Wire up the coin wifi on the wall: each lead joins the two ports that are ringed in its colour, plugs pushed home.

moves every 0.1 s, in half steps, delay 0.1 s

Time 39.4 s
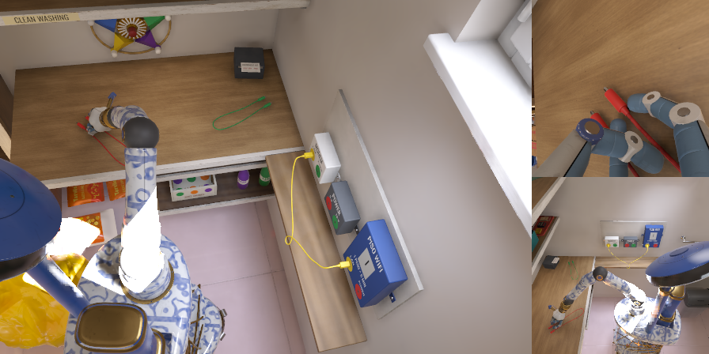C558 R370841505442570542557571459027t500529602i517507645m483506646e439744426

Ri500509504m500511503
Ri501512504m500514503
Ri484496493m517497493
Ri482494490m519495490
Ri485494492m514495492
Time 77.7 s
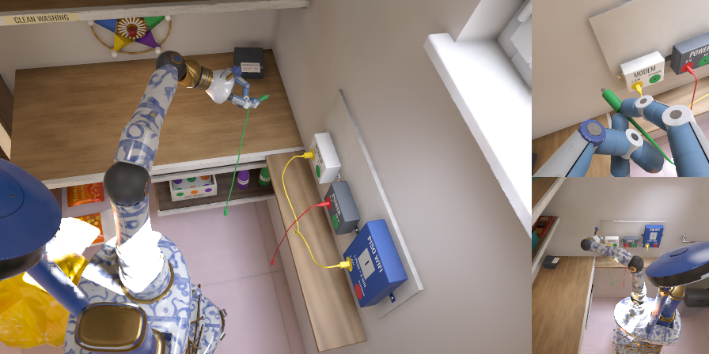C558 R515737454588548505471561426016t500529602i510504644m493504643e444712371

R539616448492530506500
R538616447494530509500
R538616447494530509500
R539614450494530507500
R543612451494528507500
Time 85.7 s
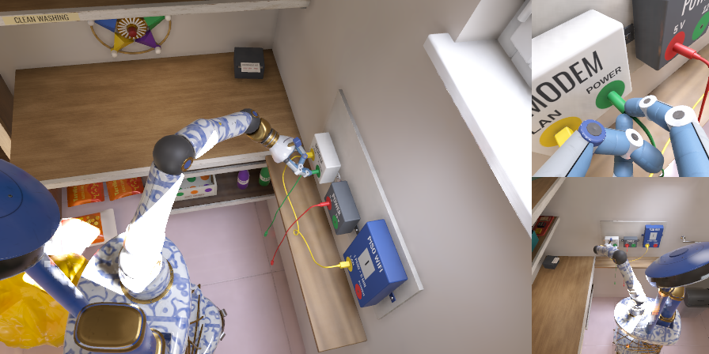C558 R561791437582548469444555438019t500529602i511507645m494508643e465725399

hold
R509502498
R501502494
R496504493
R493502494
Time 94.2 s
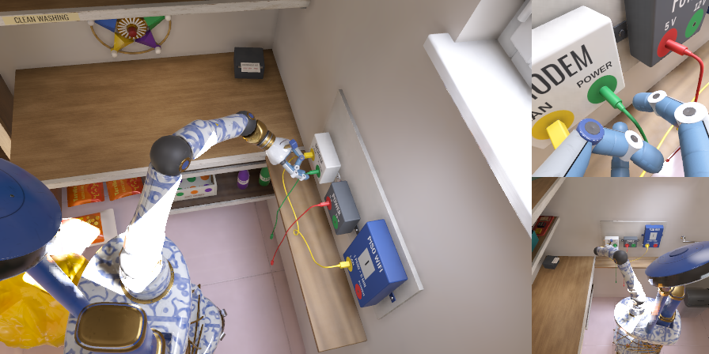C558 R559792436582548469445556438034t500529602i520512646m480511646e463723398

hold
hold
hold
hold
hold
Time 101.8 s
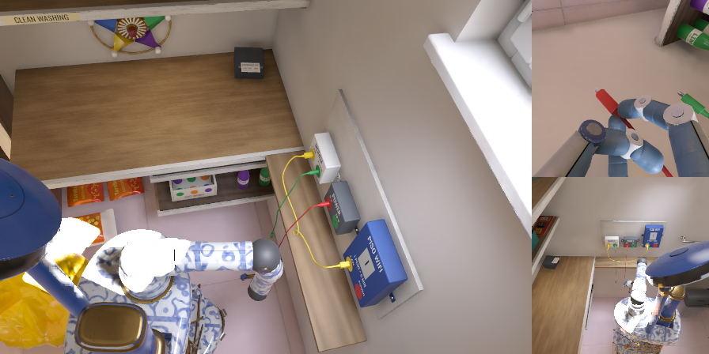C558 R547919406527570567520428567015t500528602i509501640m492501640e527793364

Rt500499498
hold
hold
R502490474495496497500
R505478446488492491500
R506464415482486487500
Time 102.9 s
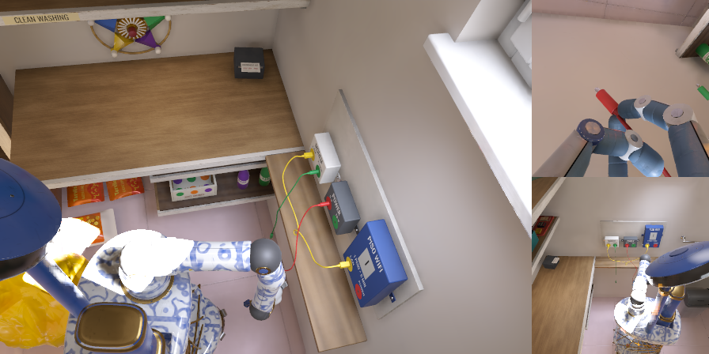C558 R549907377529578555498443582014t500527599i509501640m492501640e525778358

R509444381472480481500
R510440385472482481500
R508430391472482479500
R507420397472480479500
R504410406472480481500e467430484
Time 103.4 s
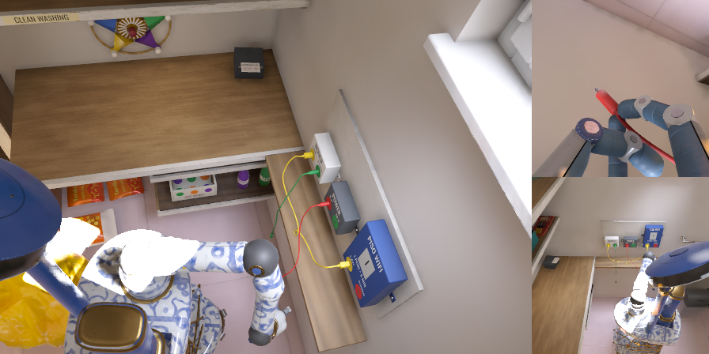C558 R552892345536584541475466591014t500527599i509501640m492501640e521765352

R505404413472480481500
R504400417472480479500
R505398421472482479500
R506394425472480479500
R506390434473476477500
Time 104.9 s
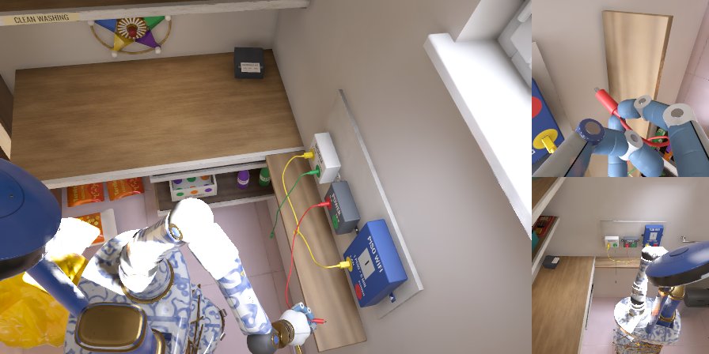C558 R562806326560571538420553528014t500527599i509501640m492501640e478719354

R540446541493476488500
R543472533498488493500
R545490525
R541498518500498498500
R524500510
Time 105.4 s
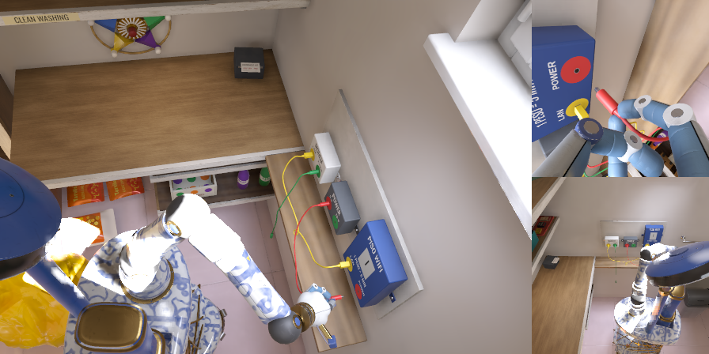C558 R572793336558568545421561510014t500527599i509501640m492501640e478719356

hold
hold
hold
hold
hold
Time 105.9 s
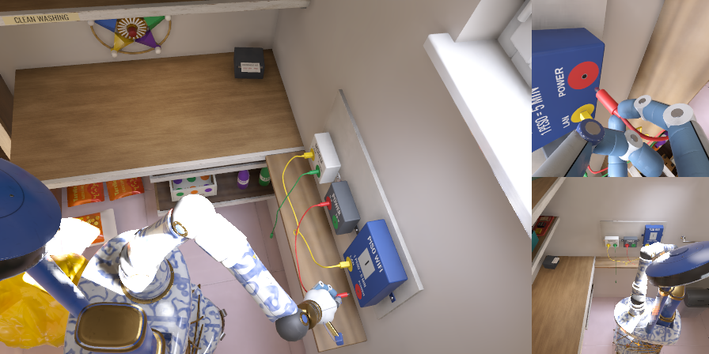C558 R575793337558568545421561509014t500527599i509501640m492501640e480720357

R509500506500502500500
R520500511
R522500510500502502500
R517500504
R514498501
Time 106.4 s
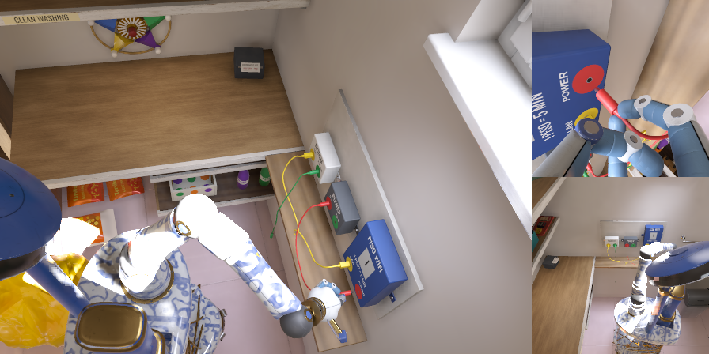C558 R578794339558568545421561510014t500527599i509501640m492501640e482721358

R514498503
R512500503
R510500502
hold
R504498501
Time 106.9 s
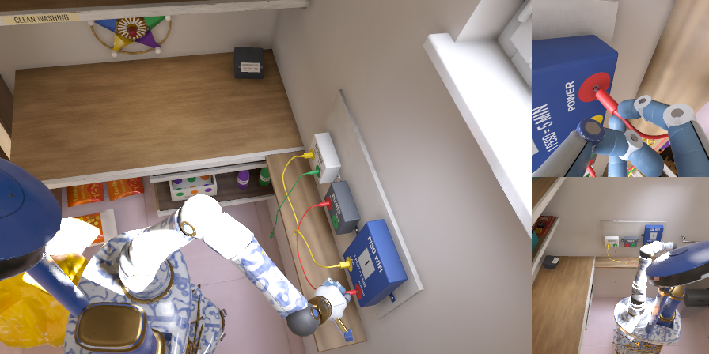C558 R581793339558568544421560510014t500527599i508501640m492501640e484722358

hold
hold
hold
hold
R506500501t500501503
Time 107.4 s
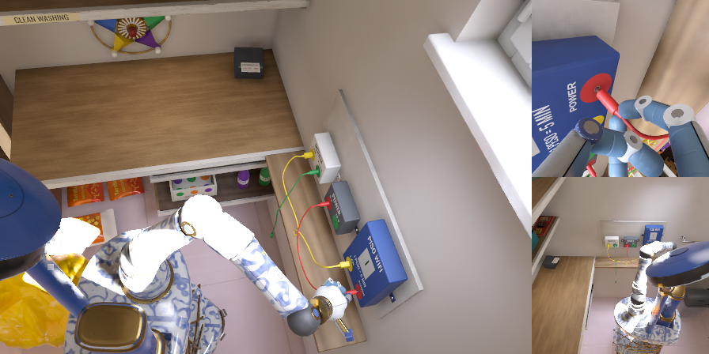C558 R582793339558568544421560510014t500527599i508502640m491502640e484722358

R508500502
R510500502
R512500503
R514500503m511497494
R516500504t500500501i489496494
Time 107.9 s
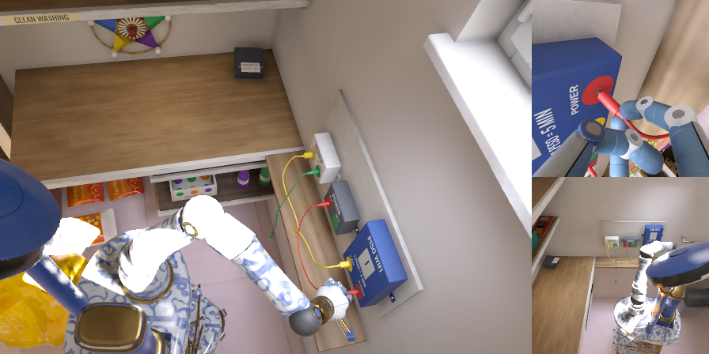C558 R583793339558568544421560510015t500528602i508504641m491504641e485723358

R516500504
R516500504
R517500506
R515500506
hold
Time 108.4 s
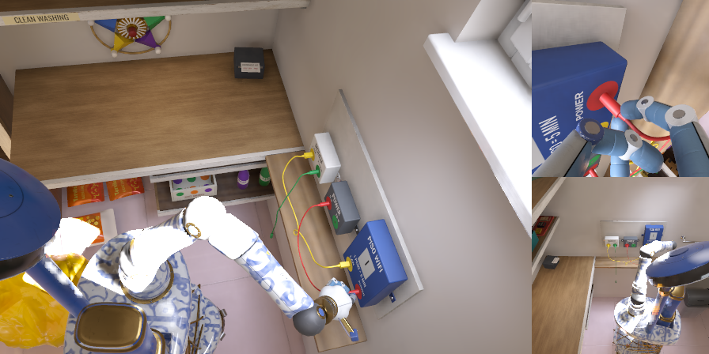C558 R585793340558569544421560510016t500528603i509504641m491505641e487723358

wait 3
R511500505
R515500506
hold
hold
R503504505
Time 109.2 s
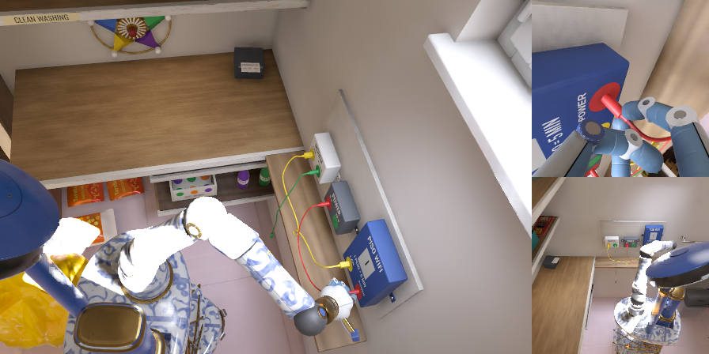C558 R585793339558568544421560510017t500528603i508506641m491506641e487724358

R493504504
R487504503
R484504500i488497494m511497494
R486502499i488500494m510500495
hold
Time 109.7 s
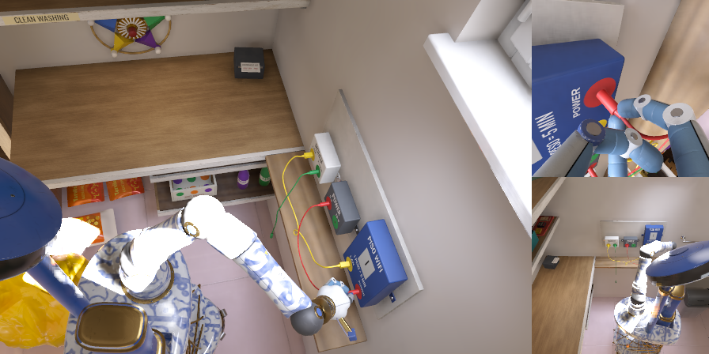C558 R583793340558568544421561510015t500528603i509500640m492500640e485723358

hold
hold
hold
Ri514508501m486508501
Ri512507498m488507498
Ri512506498m488506498
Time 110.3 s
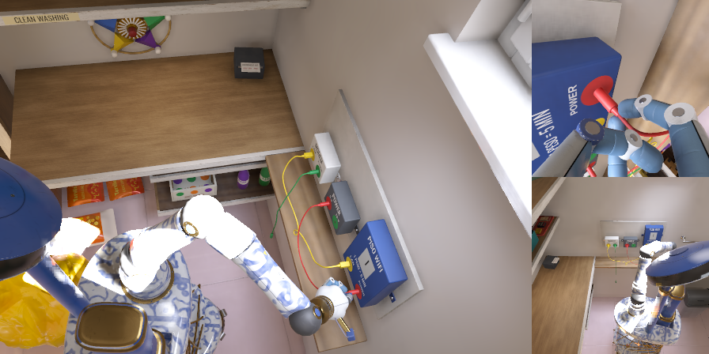C558 R582794340558568544421560510020t500528603i512503640m487504640e485722358

Ri511507503m490507503
Ri504505506m496505506
Ri499503506m502503506
Ri496501504m503501504
Rm503500502
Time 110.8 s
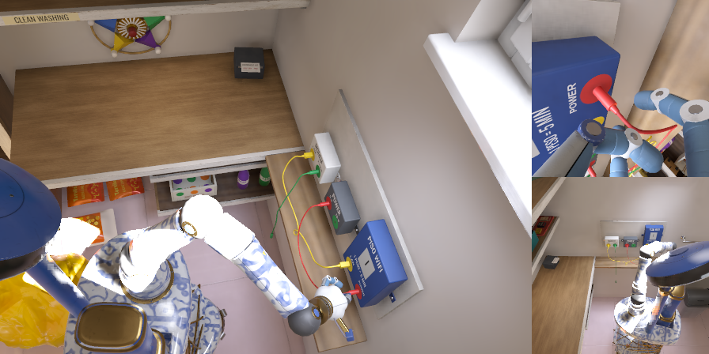C558 R582793340558568544421560510036t500528603i522511645m478511645e485722358

hold
Rm501500501
hold
hold
R484482488t500500499
R464468477501502502500
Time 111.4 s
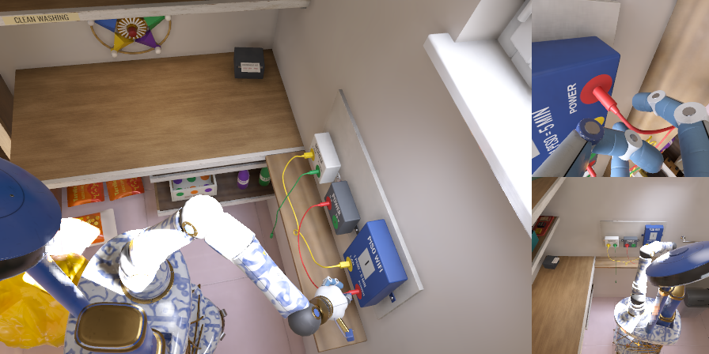C558 R582793339558568545421560510034t500528603i520511646m480511647e485722358

R439488479511508513500
R427526495521514526500t500500501
R429568512529522534500t500500501
R440596528532524539500
R447614539533526543500
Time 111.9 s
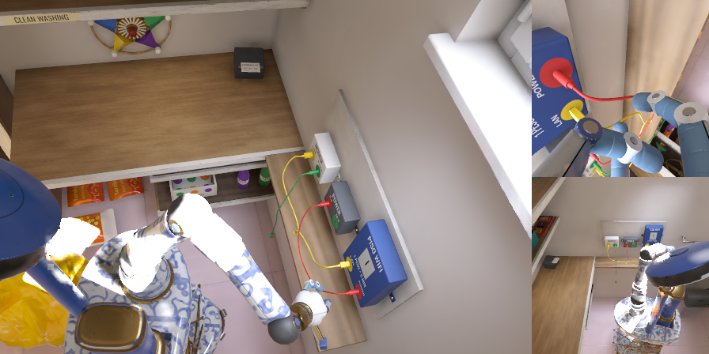C558 R566799338551571548414542529034t500528603i520511646m480511647e478719357

R455614542531526543500
R455612551531528543500
R459608558529530542500
R466602570527532542500
R470600579525534541500
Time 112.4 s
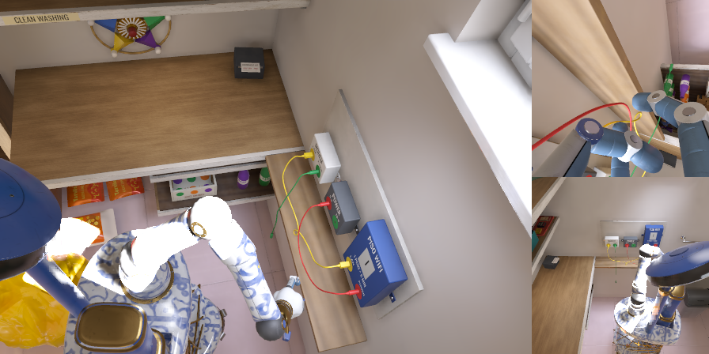C558 R554828351538573557418498557034t500528603i520511646m480511647e489725359

R475594586521534540500
R478590589519534540500
R481590594519536540500
R481590594519536540500
R479590594519536540500
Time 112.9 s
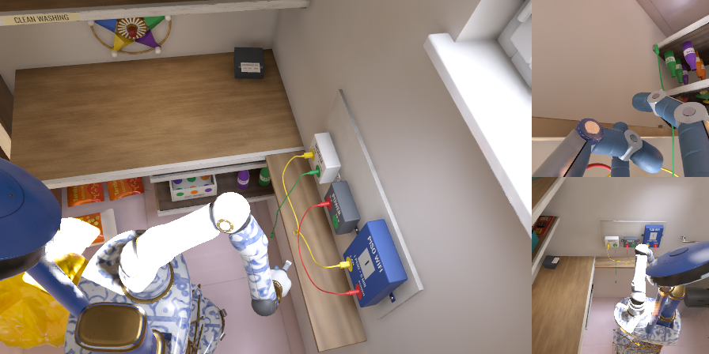C558 R547853374530574560448460575034t500528603i520511646m480511647e500735367

R479588594519538540500
R479588596521538540500
R482588592519536540500
R481590594519536540500
R484588593518534537500
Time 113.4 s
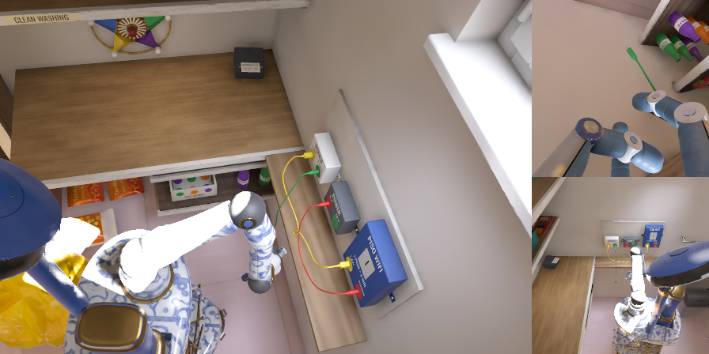C558 R542876399523573564493435576034t500528603i520511646m480511647e511750378

R488578582515528530500
R495568571513522522500
R501552554507512512500
R507540539
R507520520
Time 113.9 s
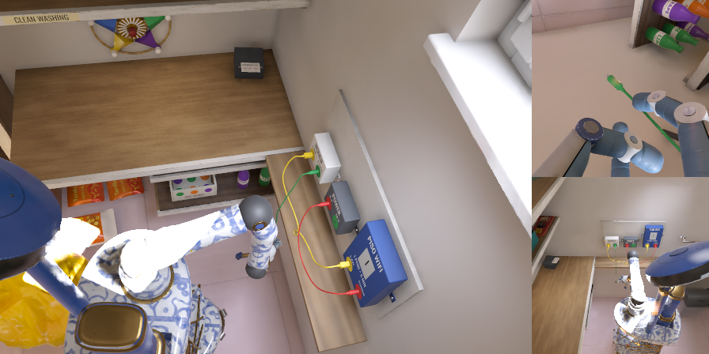C558 R539894418521571568522429567034t500528603i520511646m480511647e518768385

hold
hold
hold
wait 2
R506516510499500498500
R513532522497500497500
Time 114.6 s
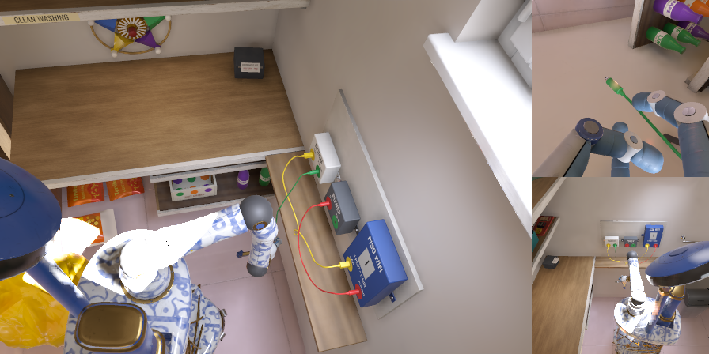C558 R540896419521571567522429567034t500528603i520511646m480511647e518770386

R516540529496500499500
R516536527496502499500
R512528526
R508516525
R507506520498500500500
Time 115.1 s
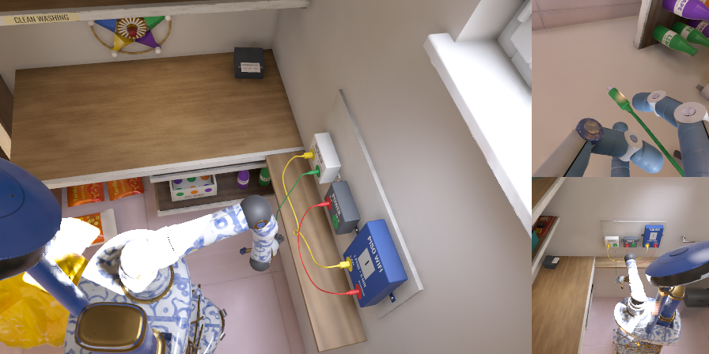C558 R544905426522572565521431569034t500528603i520511646m480511647e519778390

R506504516
R503502511
hold
hold
hold
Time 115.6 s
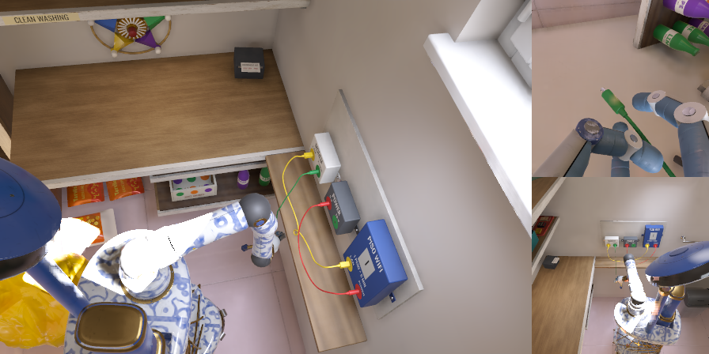C558 R545906429522573565521431570034t500528603i520511646m480511647e518779392

Ri493496500m507496500
Ri488493494m512493494
Ri488493494m512493494
Ri488494493m512493493
Ri489494494m511494493
Ri488495492m512495492
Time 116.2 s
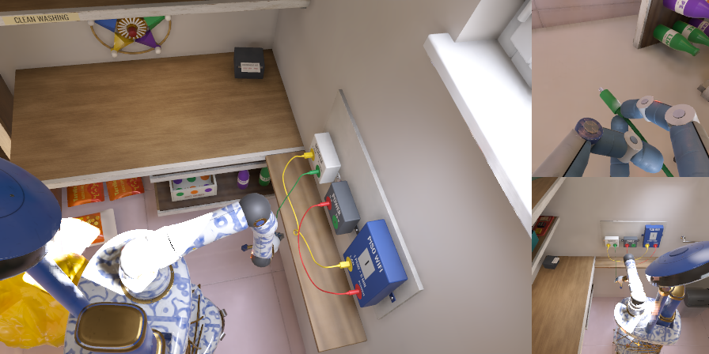C558 R545906429522573565521431570016t500528603i509503641m491504642e518779392

Ri488497493
Ri489499494m511498494
Rm511499494
Rt500499497
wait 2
R500488475495496495500
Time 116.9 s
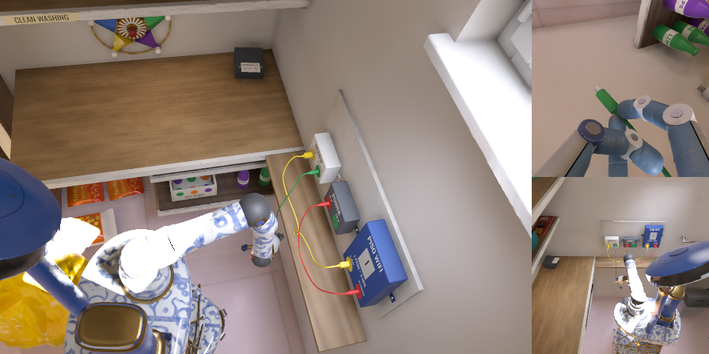C558 R545906429522573565521431570014t500528600i508501640m491501641e518779392

R499472444488492491500
R501456414481488487500
R500446397477484486500
R499440385473482483500
R498438380471482483500
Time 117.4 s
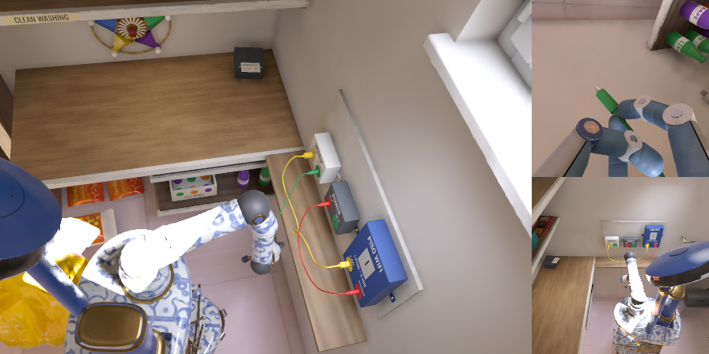C558 R545898413524578558509439579014t500527600i508501640m491501641e516769390

R500436381471482483500
R499432385471482483500
R498422390472482481500
R497412394470482480500
R497404404468480480500
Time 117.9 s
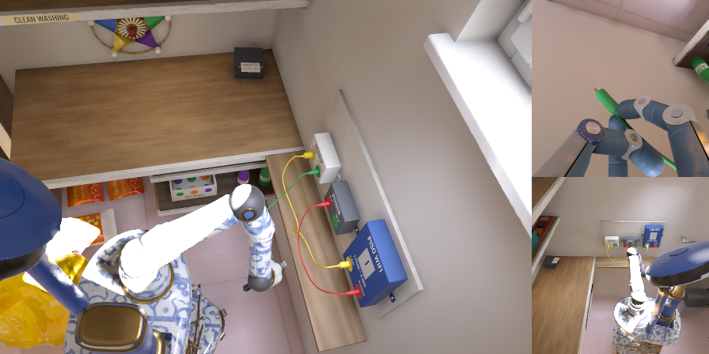C558 R545880383529586542487461591014t500527600i508501640m491501641e510751384

R497398413467480482500
R497390419468480480500
R498386425468478480500
R497382444469472476500
R499378463470464472500
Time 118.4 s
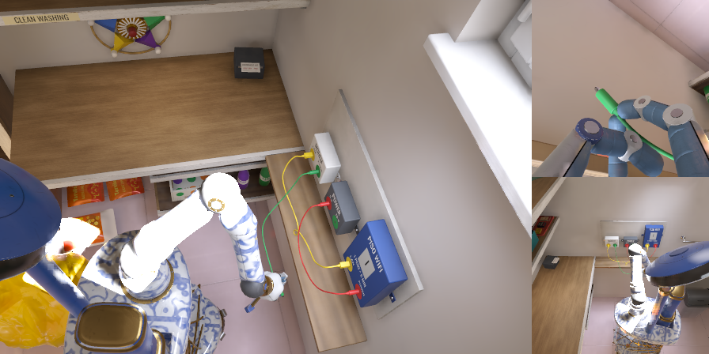C558 R545854360539589524465491593014t500527600i508501640m491501641e491729378

R502384492474458471500
R507396520478454470500
R510408542483450469500
R511414554487450470500
R512416559486450472500
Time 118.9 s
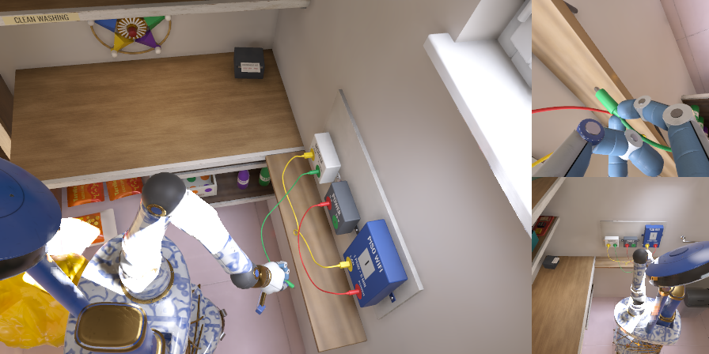C558 R546825360554581524435522572014t500527600i508501640m491501641e462713365

R510418560486450472500
R512418561488448472500
R514418559488448472500
R521424559490452475500
R527434556491458477500
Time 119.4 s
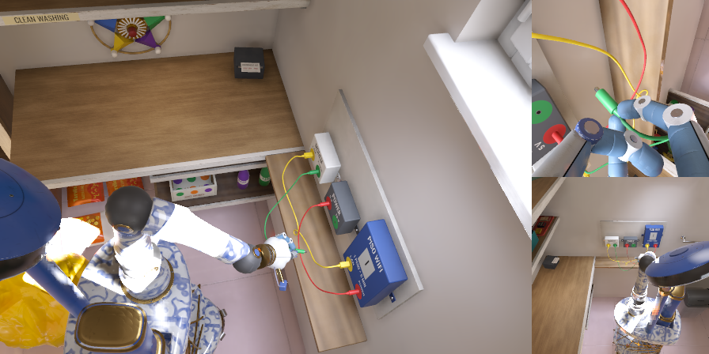C558 R549804376558570541419548533014t500527600i508501640m491501641e447711354

R538456548494472484500
R543476535498486491500
R545490525
R540496520500498498500
R524498512
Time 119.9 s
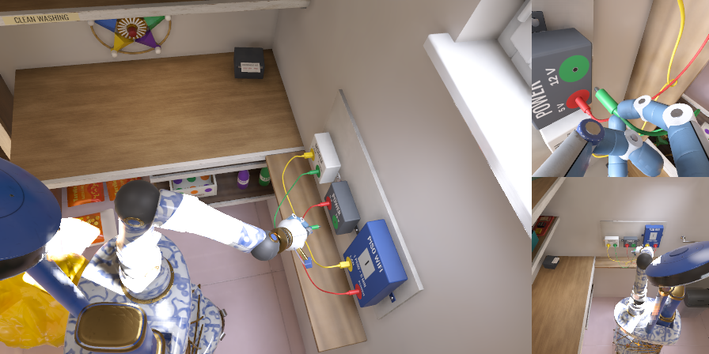C558 R559793387556566550420559512014t500527600i508501640m491501641e453711360

R509498504
hold
hold
hold
hold
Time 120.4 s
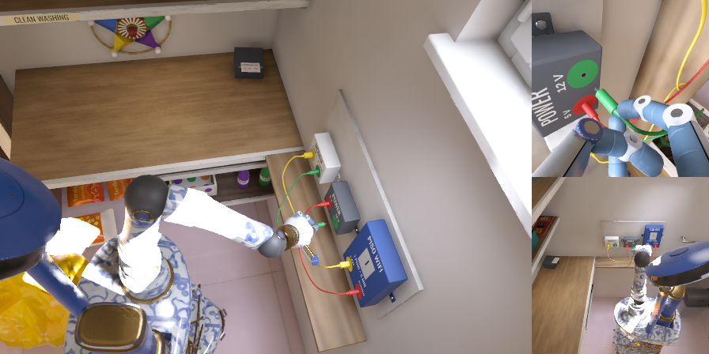C558 R562793389556566550420559512014t500527600i508501640m491501641e456712363

hold
hold
hold
hold
R512500503
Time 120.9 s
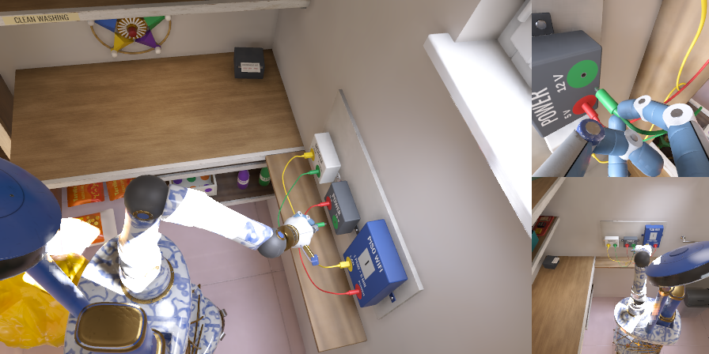C558 R562793389556566550420559512014t500527600i508501640m491501641e456712363

R523498508
R525498508500500502500
R517500504
R514498501
R514500503
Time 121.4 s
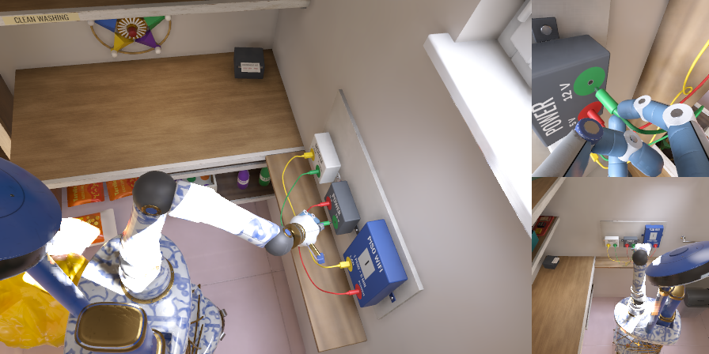C558 R566793390555566550420558512014t500527600i508501640m491501641e460713366

R514498503
R512500503
R506500501
hold
hold
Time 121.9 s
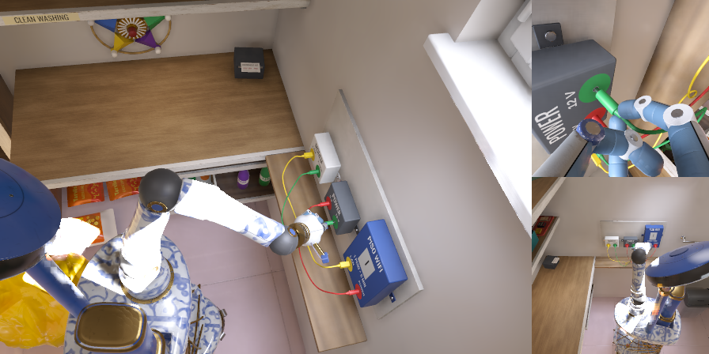C558 R569793391555566550419558512014t500527600i508502640m491502641e462714368

hold
hold
hold
hold
hold
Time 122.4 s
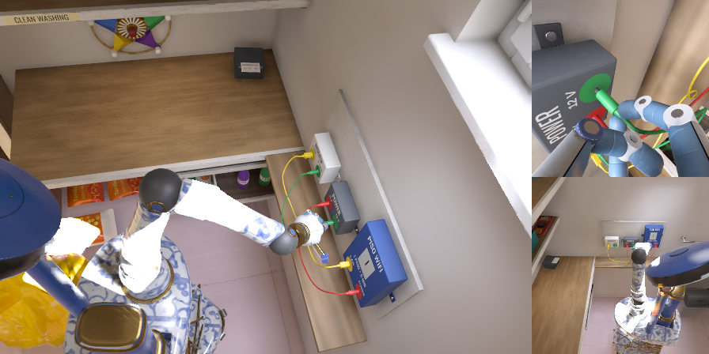C558 R569793391555566550420558512014t500527600i508502640m491502641e462714368

hold
hold
R506498501t500501502
R510498502
R512498503t500501502
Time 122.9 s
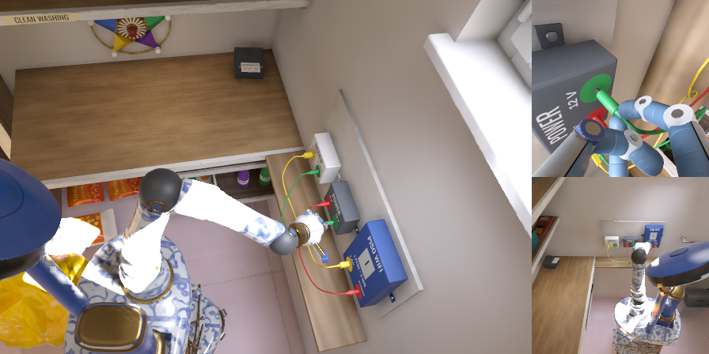C558 R569793391555566550420558512014t500528601i508502640m491503641e463714369

R511498505
R511500505i489496494
R513500505m511495493
R516500504
R517498504
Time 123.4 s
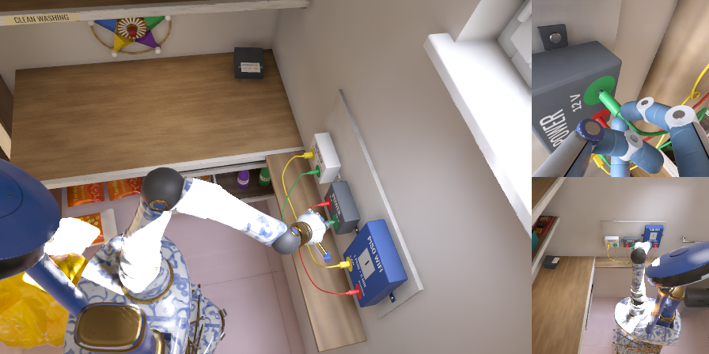C558 R571793391555566550419558512016t500528602i508505641m491505641e464714370

R517498504
R516498504
hold
hold
hold
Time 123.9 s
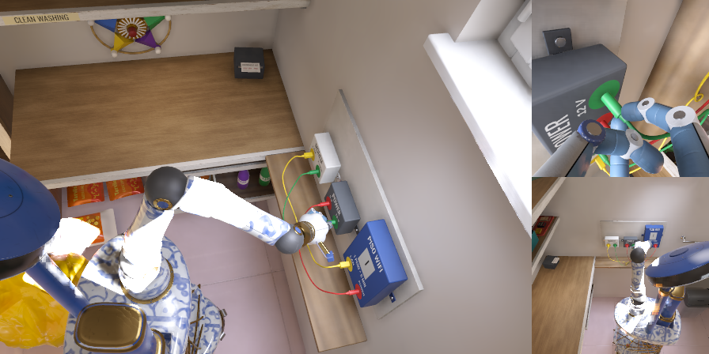C558 R572792391555566550419558512017t500528602i507506641m490505641e465715371

hold
R511502505
R513502505
R515500506
hold
R506502501
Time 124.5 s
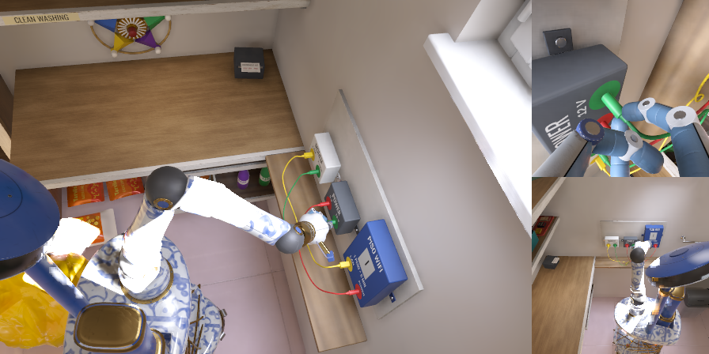C558 R573792392555567550419558512017t500528602i508507641m490505641e466715371

R496504501
R492504500
R490502498
R488500497
R486500497
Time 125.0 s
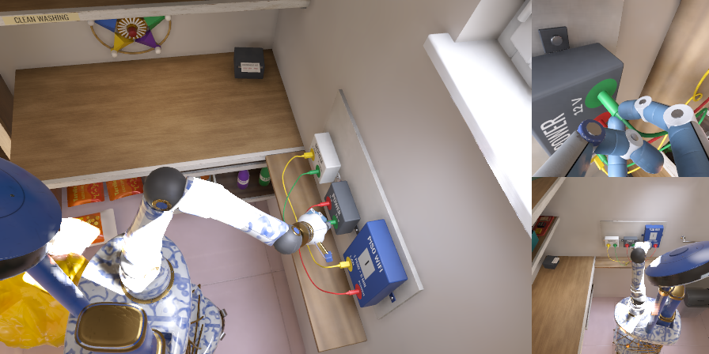C558 R571793391555566550420558512015t500528602i508502640m490501640e464714370

Ri489500494m511500494
R490500498500500500500
hold
Rm511501495
Ri509505502m492505502
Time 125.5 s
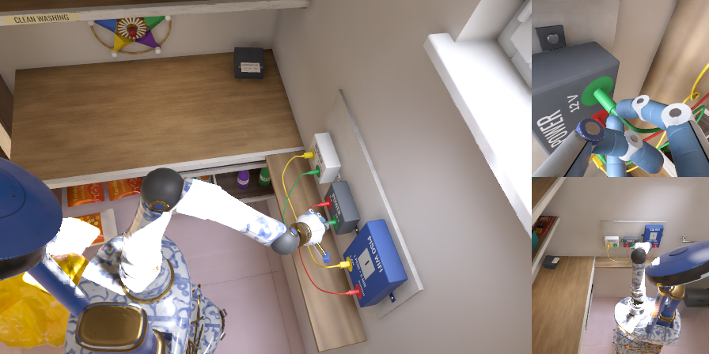C558 R570793391556566550420558512015t500528602i508500640m491499640e463714369

Ri515508501m486508501
Ri513507499m488506498
Ri510507503m489508503
Ri501504505m499504505
Ri497502505m504502505
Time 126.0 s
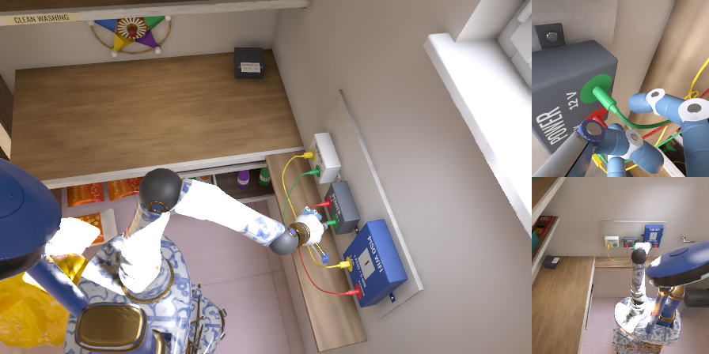C558 R569793391556566550420558512033t500528602i521507641m479506640e462714368

Ri495500503m505500503
Rm504500502
hold
hold
hold
Rm501500500e498500489
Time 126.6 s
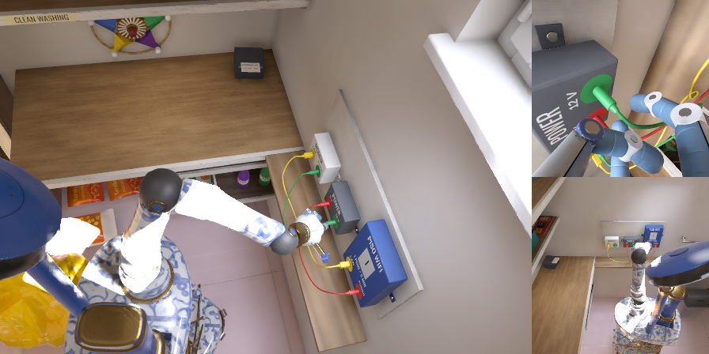C558 R569793391556566550420558512030t500529602i517509646m483510646e462714369

Re499498479
Re497498477
Re499498479
Re499498479
hold
